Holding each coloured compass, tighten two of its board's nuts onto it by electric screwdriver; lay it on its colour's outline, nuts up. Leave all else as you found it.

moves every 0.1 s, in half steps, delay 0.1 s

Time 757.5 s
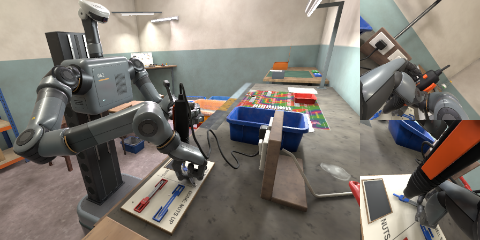C522 R502588356498600499599503511000t517534608i524553609m506545563r487539558e394559365 L498545371470496405405501530037t517478624i526425625m506425624r487462560e467581502

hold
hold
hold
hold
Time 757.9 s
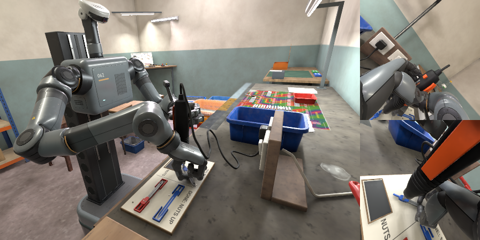C522 R502588356498600499599503511000t517534608i524553609m506545563r487539558e394559365 L498545371470496405405501530037t517479624i526425625m506425624r487462560e467581502

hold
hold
L498496500500502500500
hold
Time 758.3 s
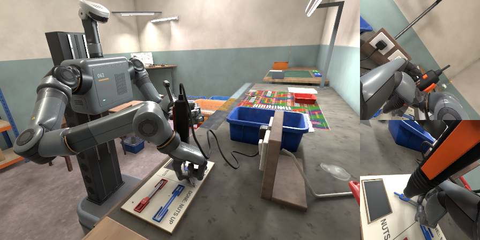C522 R502588356498600499599502511000t517534608i524553609m506545563r487539558e394559365 L498545371470497405405501530037t517479624i526425625m506425624r487462560e467581502

hold
hold
hold
hold
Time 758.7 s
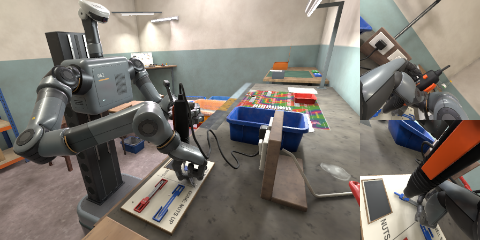C522 R502588356498600499599502511000t517534608i524553609m506545563r487539558e394559365 L498545371470497405405501530037t517479624i526425625m506425624r487462560e467581502

hold
hold
hold
hold
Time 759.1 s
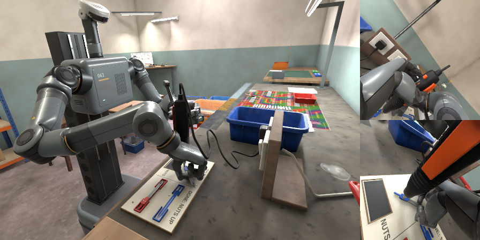C522 R502588356498600499599503511000t517534608i524553609m506545563r487539558e394559365 L498545371470497405405501530037t517479624i526425625m506425624r487462560e467581503

hold
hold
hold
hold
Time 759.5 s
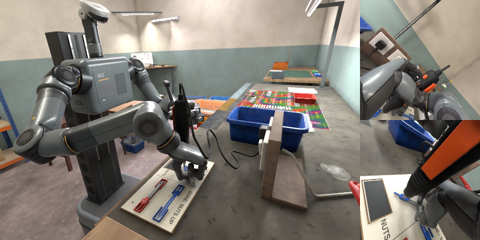C522 R502588356498600499599503511000t517534608i524553609m506545563r487539558e394559365 L498545371470497405405501530037t517479624i526425625m506425624r487462560e467581503

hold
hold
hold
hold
